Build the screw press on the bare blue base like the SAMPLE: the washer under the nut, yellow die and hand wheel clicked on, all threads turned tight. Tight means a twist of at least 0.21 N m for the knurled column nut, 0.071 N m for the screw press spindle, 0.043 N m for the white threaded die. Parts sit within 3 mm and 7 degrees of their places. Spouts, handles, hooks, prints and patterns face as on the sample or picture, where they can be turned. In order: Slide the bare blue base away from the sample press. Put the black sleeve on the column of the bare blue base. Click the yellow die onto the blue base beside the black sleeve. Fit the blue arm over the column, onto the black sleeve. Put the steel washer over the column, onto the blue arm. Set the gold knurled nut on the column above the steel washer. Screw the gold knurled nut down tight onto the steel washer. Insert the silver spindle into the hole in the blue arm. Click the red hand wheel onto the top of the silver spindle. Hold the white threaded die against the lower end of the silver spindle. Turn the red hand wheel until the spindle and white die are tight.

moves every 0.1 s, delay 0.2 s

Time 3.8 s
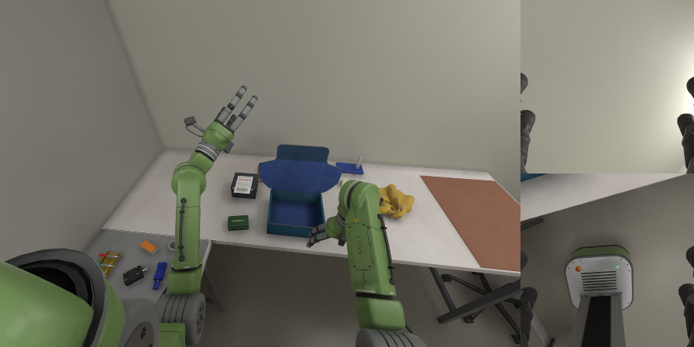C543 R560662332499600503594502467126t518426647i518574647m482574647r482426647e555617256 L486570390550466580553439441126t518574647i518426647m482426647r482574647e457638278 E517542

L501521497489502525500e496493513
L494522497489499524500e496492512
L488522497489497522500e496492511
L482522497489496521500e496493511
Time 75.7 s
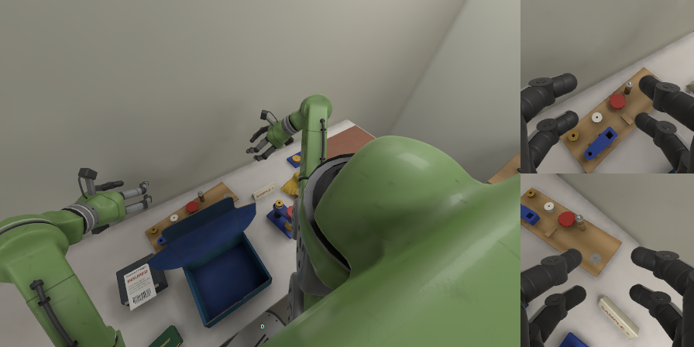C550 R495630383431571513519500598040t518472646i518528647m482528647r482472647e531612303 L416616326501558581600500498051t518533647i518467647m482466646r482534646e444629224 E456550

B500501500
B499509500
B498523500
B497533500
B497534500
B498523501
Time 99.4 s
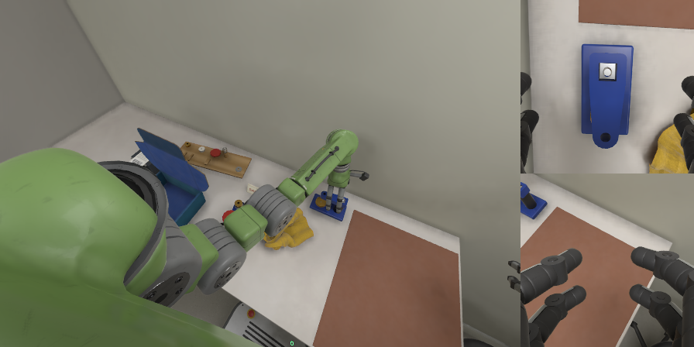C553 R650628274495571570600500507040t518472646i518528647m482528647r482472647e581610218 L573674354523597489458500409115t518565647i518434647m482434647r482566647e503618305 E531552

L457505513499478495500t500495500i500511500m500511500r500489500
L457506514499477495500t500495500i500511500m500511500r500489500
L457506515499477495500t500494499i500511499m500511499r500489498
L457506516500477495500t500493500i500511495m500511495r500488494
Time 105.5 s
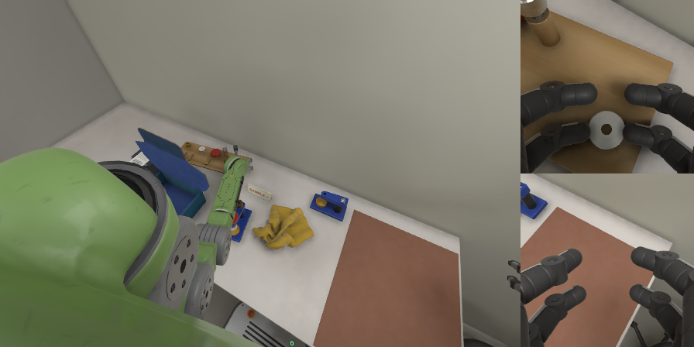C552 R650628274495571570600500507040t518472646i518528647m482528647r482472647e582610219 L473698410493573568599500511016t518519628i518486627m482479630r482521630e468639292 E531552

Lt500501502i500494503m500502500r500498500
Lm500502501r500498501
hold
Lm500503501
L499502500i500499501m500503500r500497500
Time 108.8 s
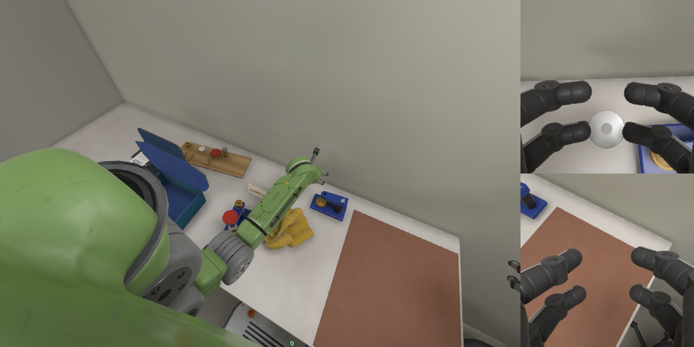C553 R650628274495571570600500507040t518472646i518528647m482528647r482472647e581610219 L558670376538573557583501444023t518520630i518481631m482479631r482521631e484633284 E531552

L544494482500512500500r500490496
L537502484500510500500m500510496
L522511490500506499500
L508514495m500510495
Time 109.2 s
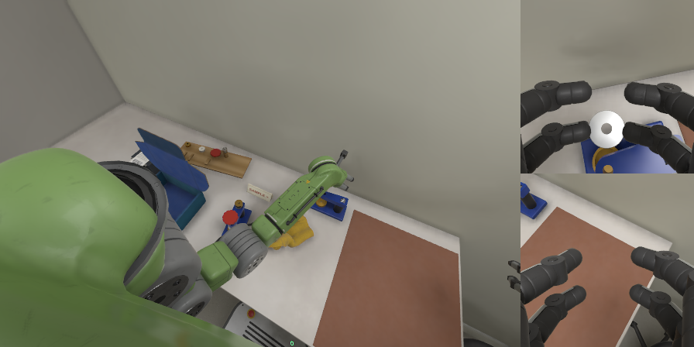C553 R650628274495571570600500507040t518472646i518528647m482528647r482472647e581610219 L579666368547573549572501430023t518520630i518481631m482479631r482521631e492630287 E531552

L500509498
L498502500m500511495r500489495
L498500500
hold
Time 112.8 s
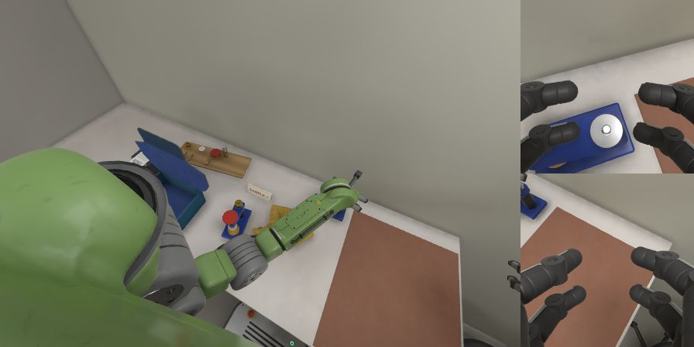C553 R650628274495571570600500507040t518472646i518528647m482528647r482472647e581610218 L584669352549573548569500428044t518530631i518470631m482470630r482530631e489632280 E531552

L495452487503500496500e496497495
L495452487503500497500e498495496
L495452487503500497500
L495453487503500497500
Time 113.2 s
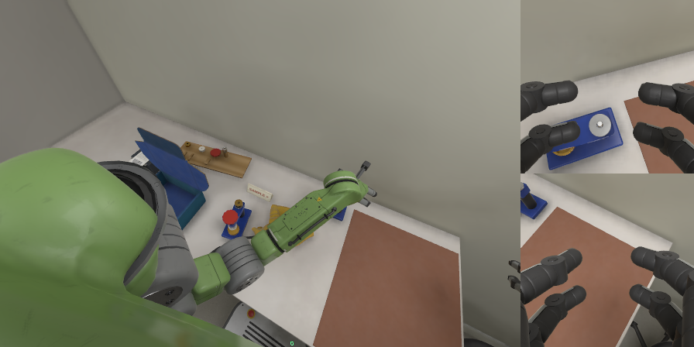C552 R650628274495571570600500507040t518472646i518528647m482528647r482472647e581609219 L583649348553568551569500428044t518530631i518470631m482470630r482530631e487630277 E531552

L495458489502500497500
L495464490502500498500
L496473492502500498500
L497482495
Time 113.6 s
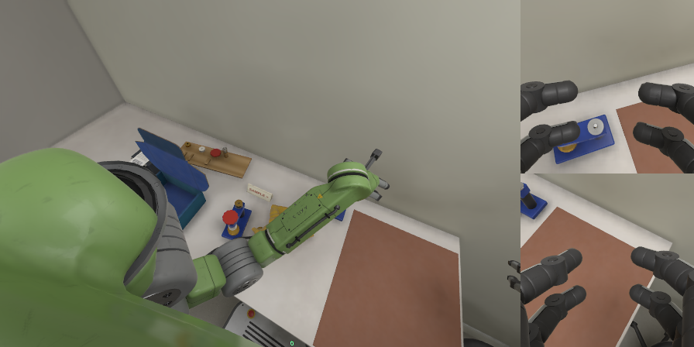C552 R650628274495571570600500507040t518472646i518528647m482528647r482472647e581610219 L581631343556564553569500428044t518530631i518470631m482470630r482530631e487627276 E531552

L498491498
hold
hold
hold
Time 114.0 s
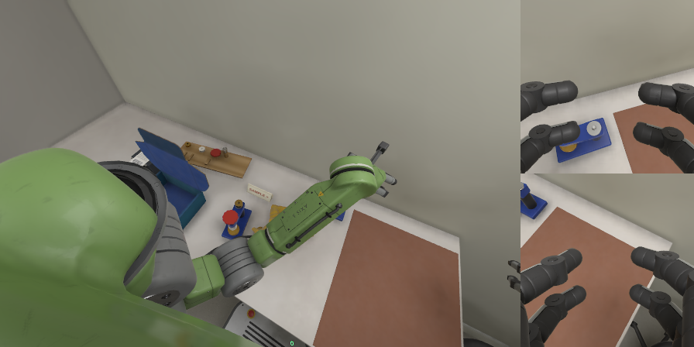C552 R650628274495571570600500507040t518472646i518528647m482528647r482472647e581610219 L581624341556562554569500428044t518530631i518470631m482470630r482530631e487625276 E531552

hold
hold
L498499499
hold
hold
L498499500
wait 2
Lt500504505i500495505m500495505r500505505
Lt500515513i500481514m500481514r500519514
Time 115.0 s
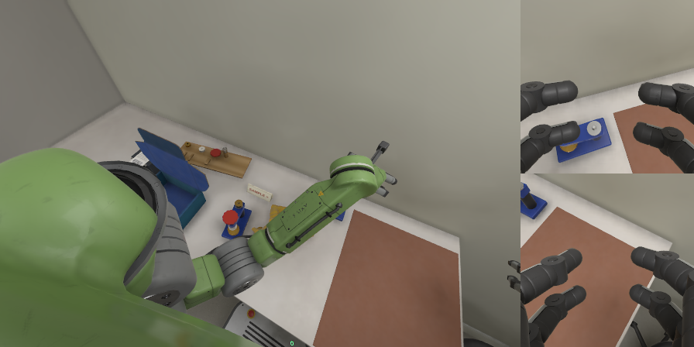C552 R650628274495571570600500507040t518472646i518528647m482528647r482472647e581610219 L581624341556562554569500428044t518530631i518470631m482470630r482530631e487625276 E531552

Lt500532516i500466516m500466516r500534516
Lt500534511i500463510m500463510r500537510
Lt500527503m500475503
Lt500514499i500488499r500512499
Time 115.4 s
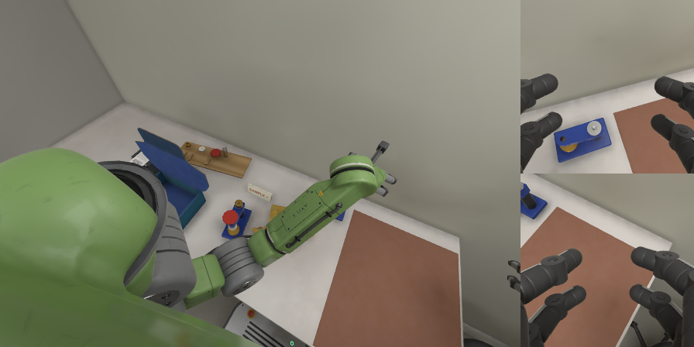C552 R650628274495571570600500507040t518472646i518528647m482528647r482472647e581610219 L581624341556562554569500428106t518560647i518438647m482438647r482562647e487625276 E531552

Lm500497500
Lm500499500
Lt500501500
B500503500
B500509501
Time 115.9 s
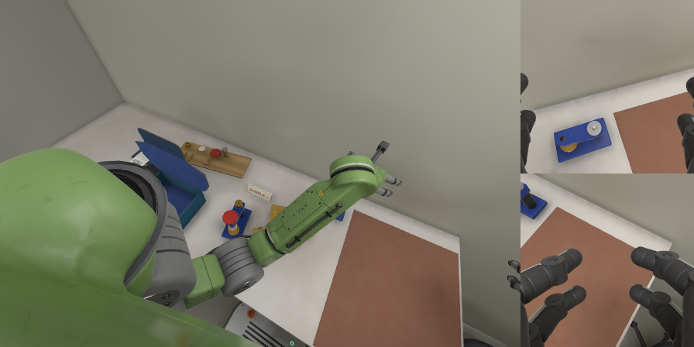C552 R650628274495571570600500507040t518472646i518528647m482528647r482472647e581610219 L581624341556562554569500428126t518574646i518426647m482426647r482574647e487625276 E531552

B500517502
B501524503
B501531504
B501537505
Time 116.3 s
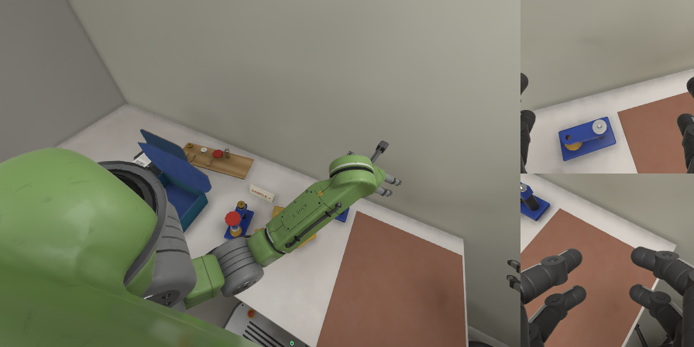C552 R649629275495571570600500507040t518472646i518528647m482528647r482472647e579610220 L580624342556562554569500428126t518574647i518426647m482426647r482574646e485626277 E531552

B501542506
B501547507
B501552507
B501557507
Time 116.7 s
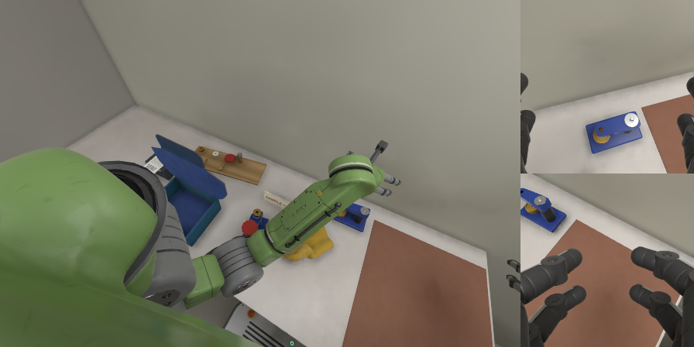C552 R649628275495571570600500507040t518472646i518528647m482528647r482472647e581610219 L580624341556562554569500428126t518574647i518426647m482426647r482574646e487625276 E531552

B502561508
B502565509
B501567509
B501569509
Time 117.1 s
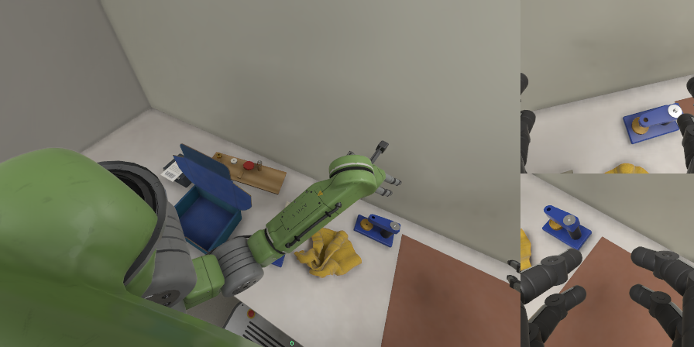C552 R649628275495571570600500507040t518472646i518528647m482528647r482472647e580610219 L580624341556562554569500428126t518574647i518426647m482426647r482574646e486626276 E531552

B502571509
B502572510
B501571510
B501571510
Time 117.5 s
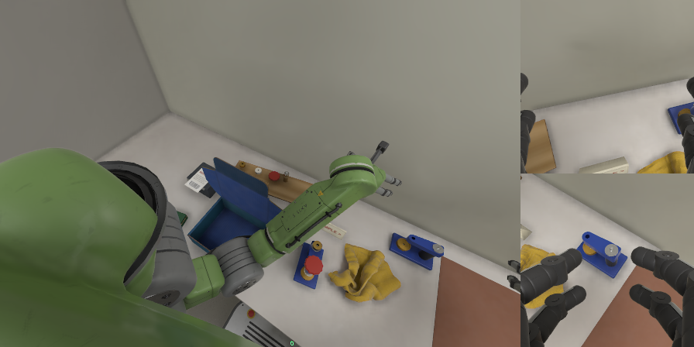C552 R650628274495571570600500507040t518472646i518528647m482528647r482472647e581610219 L581624341556562554569500428126t518574647i518426647m482426647r482574646e487625276 E531552

B501570509
B502568509
B502565508
B501561508
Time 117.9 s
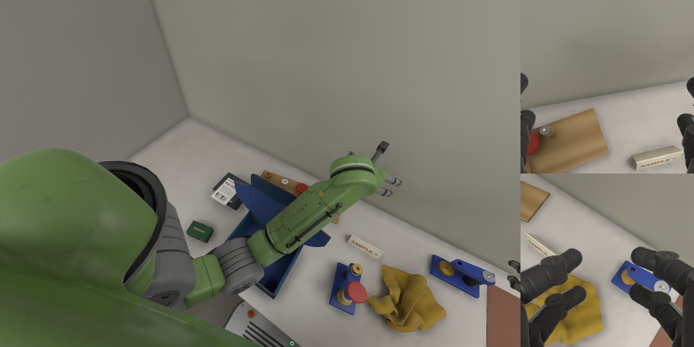C553 R650628274495571570600500507040t518472646i518528647m482528647r482472647e582610218 L581624341556562554569500428126t518574647i518426647m482426647r482574646e488625276 E531552

B501558508
B501553507
B501549506
B501543506
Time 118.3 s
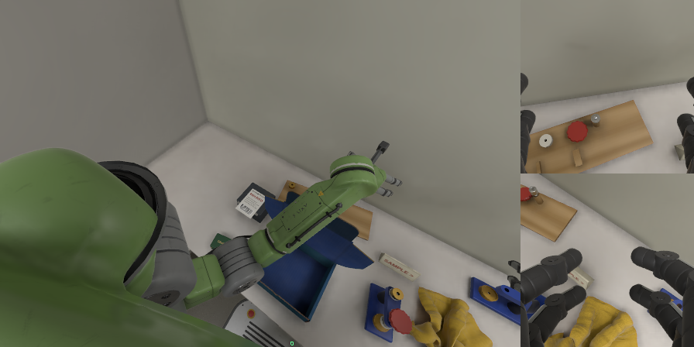C553 R650628274495571570600500507040t518472646i518528647m482528647r482472647e582610218 L581624341557562554569500428126t518574647i518426647m482426647r482574646e488625275 E531552

B501537505
B501531504
B501525503
B501518503
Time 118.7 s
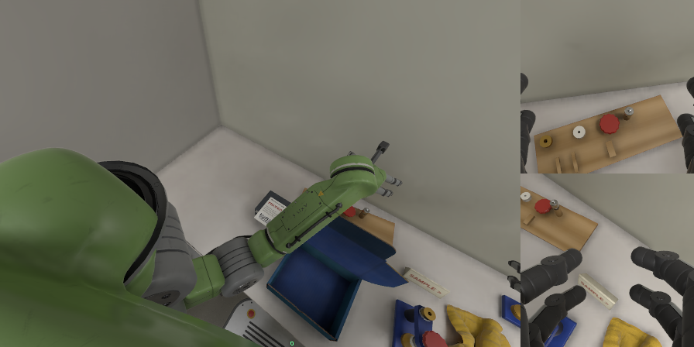C553 R650628274495571570600500507040t518472646i518528647m482528647r482472647e582610218 L581624341557562554569500428126t518574647i518426647m482426647r482574646e488625275 E531552

B500511502
hold
hold
hold
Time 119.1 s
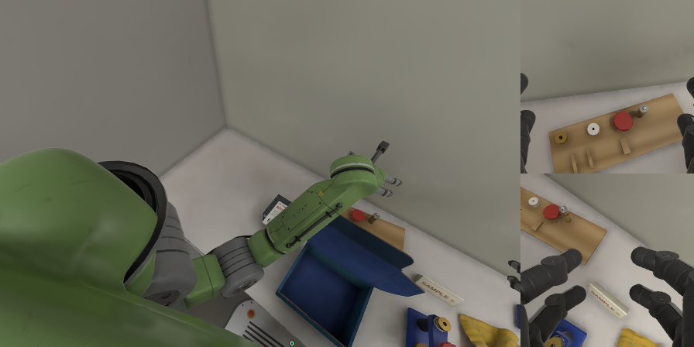C553 R650628274495571570600500507040t518472646i518528647m482528647r482472647e582610218 L581624341557562554569500428126t518574647i518426647m482426647r482574646e488625275 E531552

hold
hold
hold
hold
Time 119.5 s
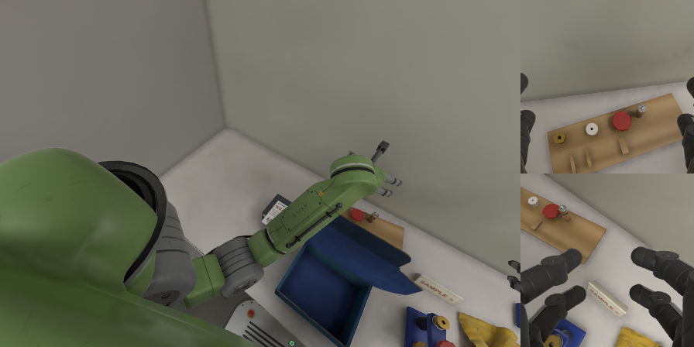C552 R650628274495571570600500507040t518472646i518528647m482528647r482472647e581610219 L580624341556562554569500428126t518574647i518426647m482426647r482574646e487625276 E531552

hold
hold
hold
E494499
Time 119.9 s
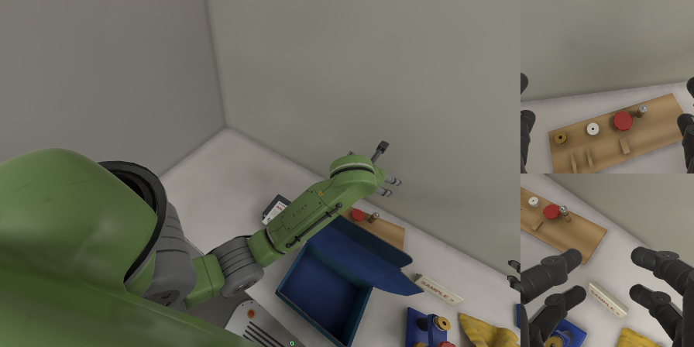C553 R650628274495571570600500507040t518472646i518528647m482528647r482472647e582610218 L581624341556562554569500428126t518574647i518426647m482426647r482574646e488625276 E531552

E473499
E443498
E409498
E381497
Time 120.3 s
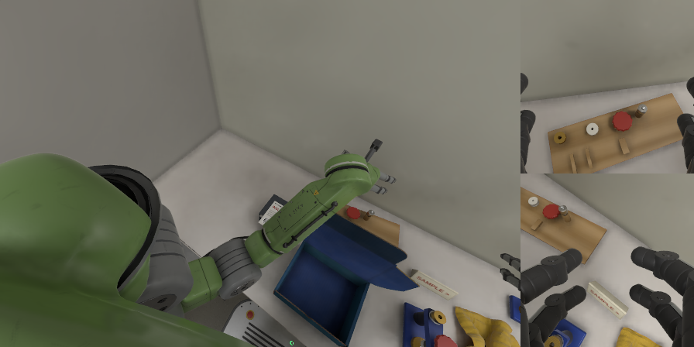C552 R645628288488571569599500516040t518472646i518528647m482528647r482472647e582610226 L570624348551562559576500435126t518574647i518426647m482426647r482574646e483626274 E525552

E360497
E350496
E352496
E365496
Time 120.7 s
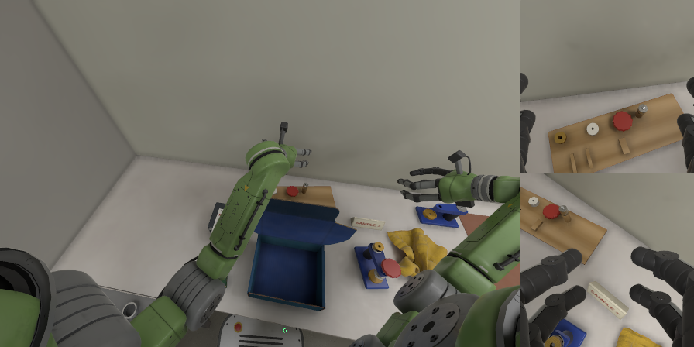C552 R592628354454571553576500566040t518472646i518528647m482528647r482472647e571610268 L497624366513562577599500484126t518574647i518426647m482426647r482574646e461626258 E494551

E389497
E422498
hold
hold
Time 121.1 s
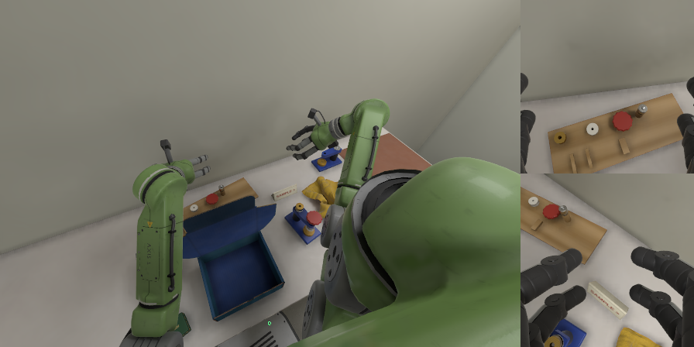C551 R518629382434571523533500594040t518472646i518528647m482528647r482472647e542610297 L430625346473562573594500535126t518574647i518426647m482426647r482574646e452626234 E464550

hold
hold
hold
hold
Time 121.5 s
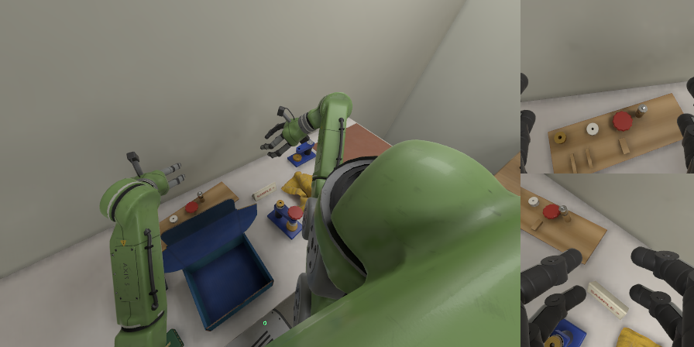C551 R508629383432571519527500596040t518472646i518528647m482528647r482472647e537610300 L422625341468562571591500541126t518574647i518426647m482426647r482574646e452626231 E460550

hold
R507502495500501500500 L498502498t500495500i500505500m500505500r500495500
R516506492500502500500e504511495 L496506497500501500500t500490500i500510500m500510500r500490500e499500500
R528510488500504500500 L494510497499502500500t500488500i500512500m500512500r500488500
R537514484500505500500 L493514496499502500500t500490500i500511500m500511500r500489500
R543516482500506500500 L491518496500503499500t500493500i500511500m500511500r500489500
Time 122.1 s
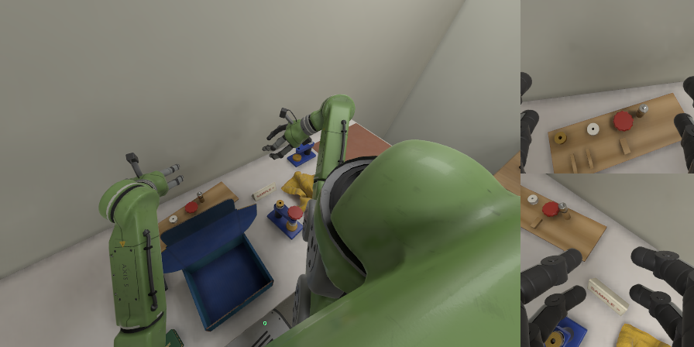C551 R513630381433571521529500596040t518472646i518528647m482528647r482472647e539613297 L421626340469563571592500540117t518567647i518434647m482434647r482566647e451626230 E460550

R545518481500506500500 L488523496499503499500t500495500i500511500m500511500r500489500
R546518481500506500500 L486526496499503499500t500495500i500511500m500511500r500489500
R545519482500506499500 L486527496499503500500t500494500i500511500m500511500r500489500
R545519482500506499500 L487527496499504500500t500493500i500512500m500511500r500488500
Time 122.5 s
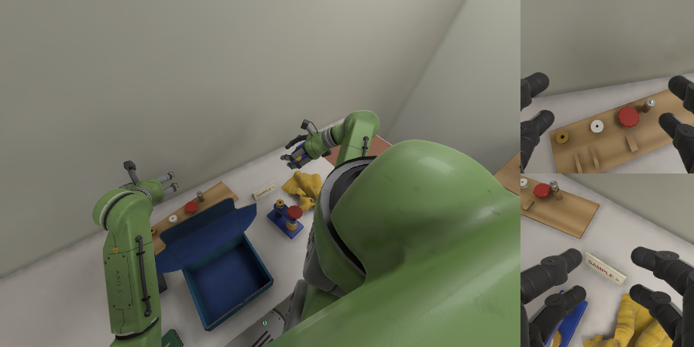C551 R531637375435571527538500593040t518472646i518528647m482528647r482472647e542615290 L417634340472564572593500536094t518557647i518447647m482447647r482553647e450629227 E460550

R545519481499506500500 L487526496499504500500t500492500i500512500m500511500r500488500
R545518481499506500500 L486526496498504499500t500491500i500512500m500512500r500488500
R545517482500506499500 L486526496498503499500t500491500i500505500m500510500r500495500
R541516483500506499500 L486526496499503500500t500491500i500505500m500505500r500495500
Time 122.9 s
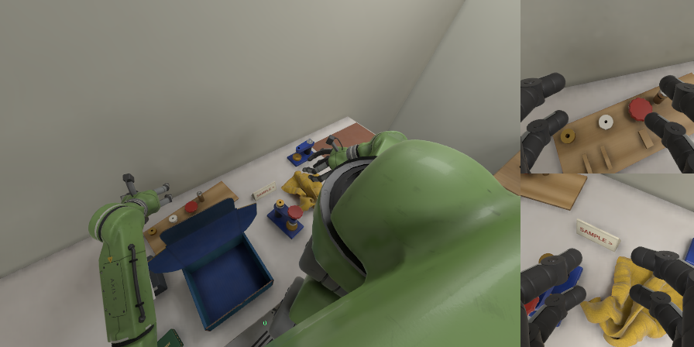C551 R551646368437571532546500589040t518472646i518528647m482528647r482472647e546617287 L411646339477566572595500531072t518548647i518461647m482460647r482539647e448632225 E460550

R535514485500505499500 L487527495499504500500t500491500i500504500m500504500r500496500
R526510489500504499500 L486526495499504500500t500499500i500502500r500498500
R517506492 L486526496499504499500t500496499i500510498m500510498r500490498
R508503495 L486526496499503499500t500497500i500501500m500501500r500499500
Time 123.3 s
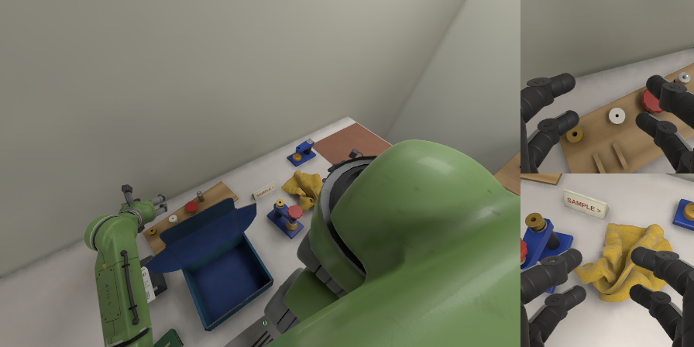C551 R568652362440571537553500585040t518472646i518528647m482528647r482472647e550618286 L405658337481568571597500525054t518537647i518467647m482467647r482533647e447634224 E460550

R502501498500501500500 L486526496498503500500t500495500m500499500
R499499499 L487526496498503500500t500498500i500499500m500499500r500501500
L488526496499504500500t500497500i500498500m500498500r500501500
L488522496499503500500i500499500r500501500
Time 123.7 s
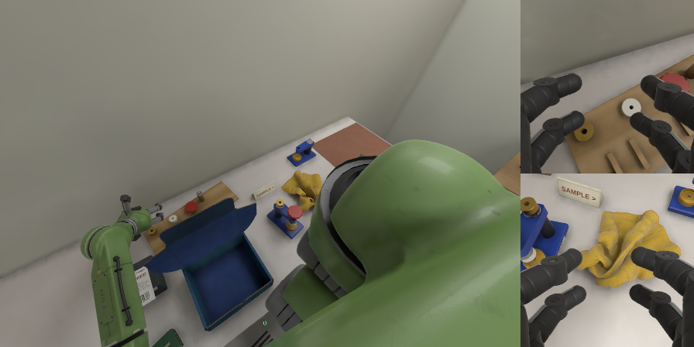C551 R571654361441571538554500584040t518472646i518528647m482528647r482472647e551618286 L399670336485570570598500520048t518534647i518469647m482470647r482531647e444636225 E460550

L489519496499503500500
L491516496
L494514497499502500500
L495508498
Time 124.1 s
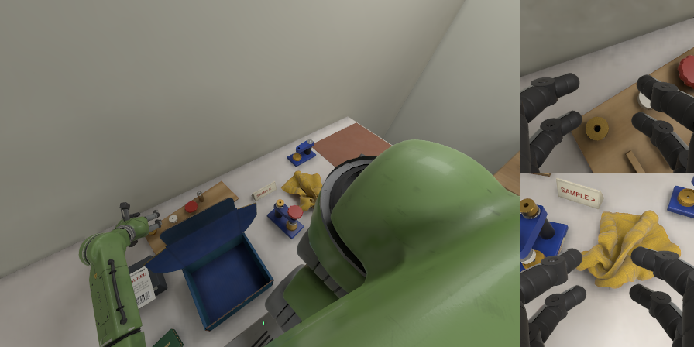C551 R571654361441571538554500584040t518472646i518528647m482528647r482472647e551618286 L395679335489571570599500515047t518531647i518469647m482469646r482531647e442637226 E460550

L497506498
L498503498
hold
hold
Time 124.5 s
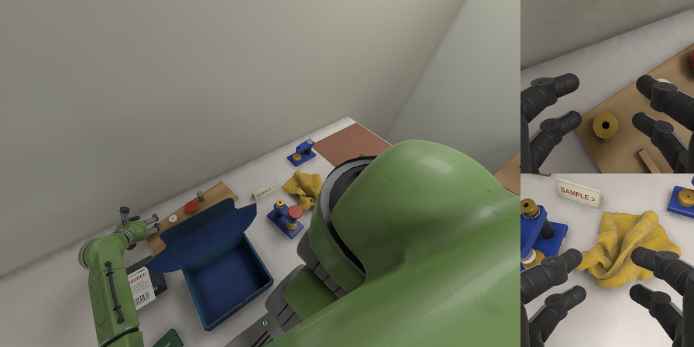C551 R571654361441571538554500584040t518472646i518528647m482528647r482472647e551618286 L393683335490571569599500514047t518531647i518469647m482469646r482531647e441637226 E460550

hold
L500507499
L500515499t500497500i500503500m500503500r500497500
L500519498t500498500
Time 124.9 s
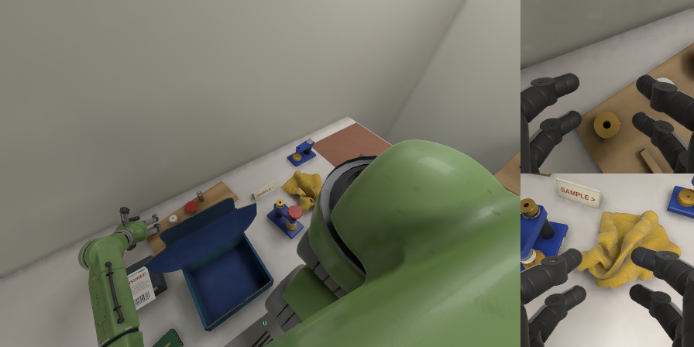C551 R571654361441571538554500584040t518472646i518528647m482528647r482472647e551618286 L393685335490571569599500514047t518531647i518469647m482469646r482531647e441637227 E460550

L500518498t500494499i500508499m500508499r500492499
L500516498t500497500i500503500m500503500r500497500
L500513498t500496499i500505499m500504499r500495499
L500508498t500500501i500499500m500499500r500501500
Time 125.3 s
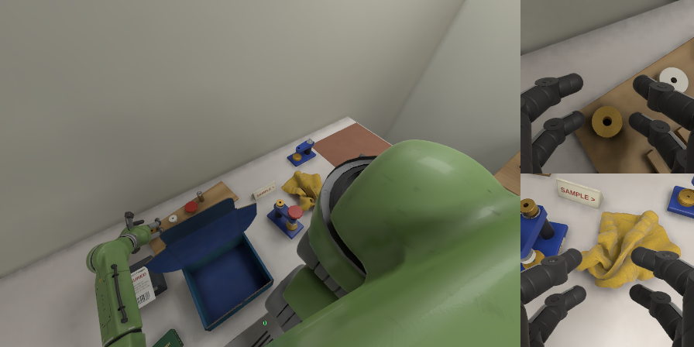C551 R571654361441571538554500584040t518472646i518528647m482528647r482472647e551618286 L393693335490571569599500514036t518526646i518474646m482475646r482526646e441639227 E460550

Lt500501500
Lm500498501r500502501
Lt500497500i500502501m500501501r500499501
Lt500498500i500502500m500502500r500498500
Lt500494499i500508498m500508498r500492498
Lt500491497i500513496m500514496r500486496
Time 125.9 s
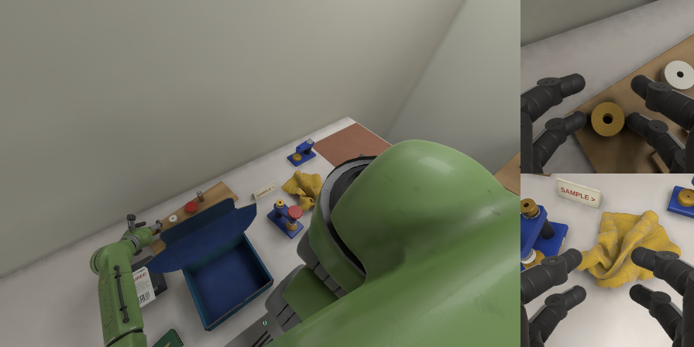C551 R571654361441571538554500584040t518472646i518528647m482528647r482472647e551618286 L393695335490571569599500514035t518525647i518474647m482474647r482526647e441639227 E460550

Lt500490497i500513496m500513496r500487496
Lt500493498i500509498m500511497r500488497
Lt500506502i500492503m500498501r500502501
Lt500508503m500497502r500502502
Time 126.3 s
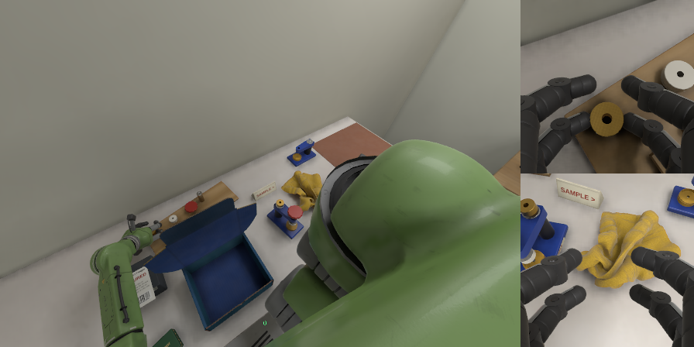C551 R571654361441571538554500584040t518472646i518528647m482528647r482472647e551618286 L393695334490571569599500514013t518516644i518487643m482479645r482521645e441639227 E460550

Lt500504502i500495503m500499501r500501501
Lt500496500i500506500m500506499r500494499
Lt500491498i500512497m500512497r500489497
Lt500491497i500513495m500513495r500487495
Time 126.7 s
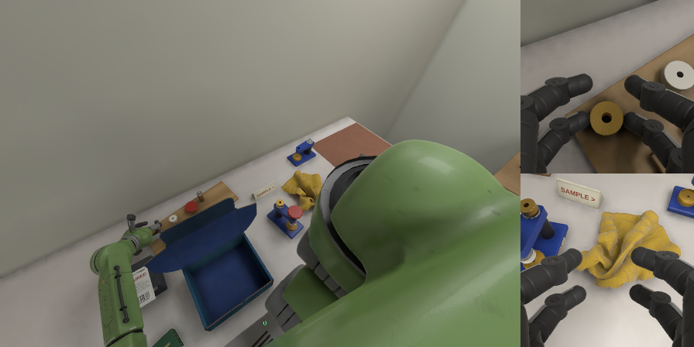C551 R571654361441571538554500584040t518472646i518528647m482528647r482472647e551618286 L393695335490571569599500514025t518521646i518480646m482477647r482522647e441639227 E460550

Lt500503501i500494501m500501500r500499500
hold
hold
Lt500503501m500502500
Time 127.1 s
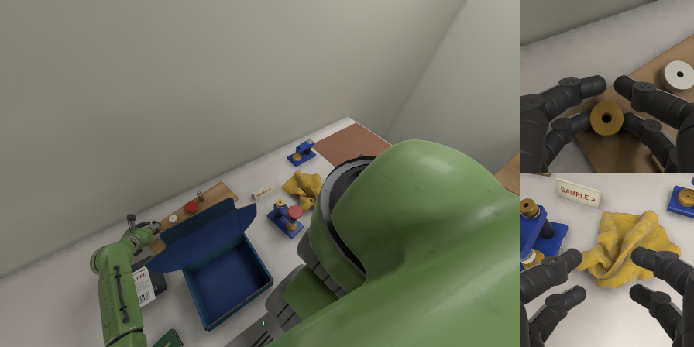C551 R571654361441571538554500584040t518472646i518528647m482528647r482472647e551618286 L393695335490571569599500514012t518516645i518487644m482479646r482521646e441639227 E460550

Lr500498500
L500498499m500503500
L500492499r500497500
L501482498
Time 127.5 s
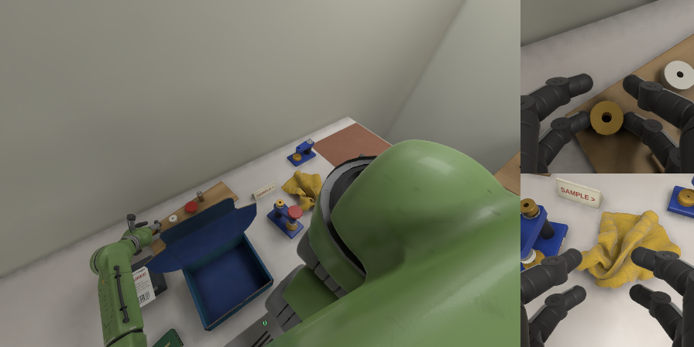C551 R571654361441571538554500584040t518472646i518528647m482528647r482472647e551618286 L393694335490571569599500514024t518520647i518480646m482478647r482522647e441639227 E460550

L503468495m500504499
L506458491r500496499
L509453488
L511451485
